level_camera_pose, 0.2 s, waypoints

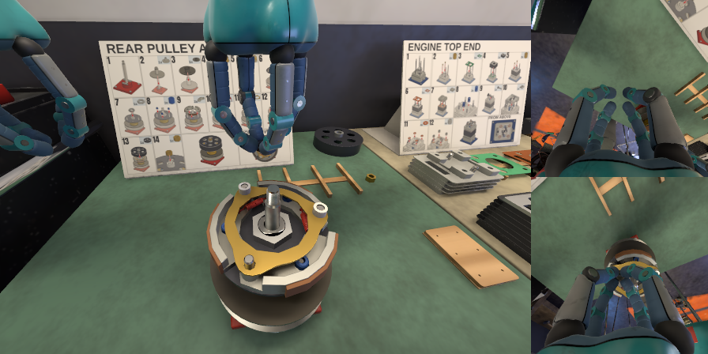R -4 83 172, 0 100 0, 42 0 -91, 9, tips 0 -11 123, 11 0 123, 0 11 123, -11 0 123. L -226 82 175, 1 100 0, -3 0 100, 18, tips 0 15 123, 15 0 123, 0 -16 124, -15 0 123. Base. Head -9 38. Camera 270, 0 62 79, 100 0 0
R499521293500600500542500409009t500500500i500500500m500500500r500500500 L443521294501600500497500600018t500500500i500500500m500500500r500500500 B500500500 E500500

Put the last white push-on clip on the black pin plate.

R494522284499600500538500408000t500506497i490500495m500491495r510500495 Lt500499500i499500500m500501500
